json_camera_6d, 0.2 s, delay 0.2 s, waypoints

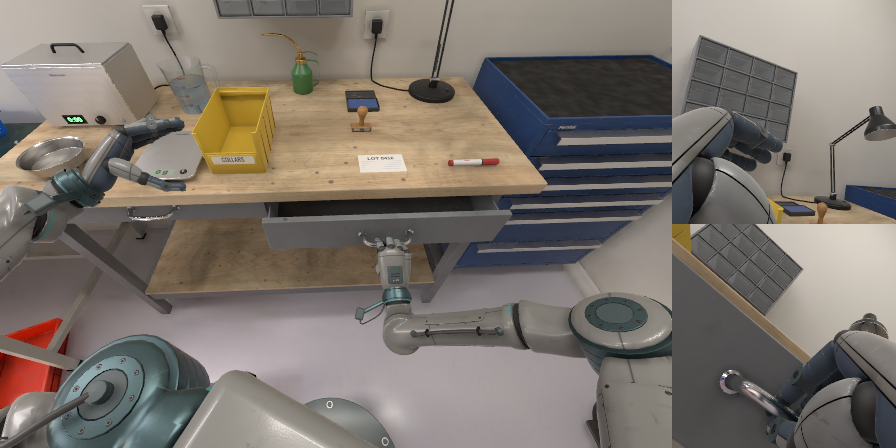R 116 54 704, -3 -41 91, -3 -91 -41, 0, tips 16 46 120, 22 57 122, 2 51 122, -12 54 120, -28 60 108. L -282 -124 475, 90 -3 44, 3 100 -1, 93, tips 15 10 122, 21 -103 119, 4 -105 123, -13 -106 119, -28 -102 98. Camera 625, 0 -63 -78
{"right": {"position": [0.116, 0.054, 0.704], "rotation": [-0.999, 0.038, -0.020, -0.026, -0.910, -0.414], "gripper": 0.000, "thumb": [0.016, 0.046, 0.120], "index": [0.022, 0.057, 0.122], "middle": [0.002, 0.051, 0.122], "ring": [-0.012, 0.054, 0.120], "little": [-0.028, 0.060, 0.108]}, "left": {"position": [-0.282, -0.124, 0.475], "rotation": [0.442, -0.020, -0.897, 0.033, 0.999, -0.006], "gripper": 0.093, "thumb": [0.015, 0.010, 0.122], "index": [0.021, -0.103, 0.119], "middle": [0.004, -0.105, 0.123], "ring": [-0.013, -0.106, 0.119], "little": [-0.028, -0.102, 0.098]}}

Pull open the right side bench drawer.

{"right": {"position": [0.120, 0.126, 0.645], "rotation": [-0.999, 0.032, -0.023, -0.019, -0.909, -0.416], "gripper": 0.000, "thumb": [0.022, 0.080, 0.096], "index": [0.020, 0.035, 0.112], "middle": [0.005, 0.042, 0.117], "ring": [-0.011, 0.049, 0.118], "little": [-0.027, 0.058, 0.108]}, "left": {"position": [-0.282, -0.123, 0.473], "rotation": [0.443, -0.018, -0.896, 0.033, 0.999, -0.004], "gripper": 0.093, "thumb": [0.015, 0.010, 0.122], "index": [0.021, -0.103, 0.119], "middle": [0.004, -0.105, 0.123], "ring": [-0.013, -0.106, 0.119], "little": [-0.028, -0.102, 0.098]}}
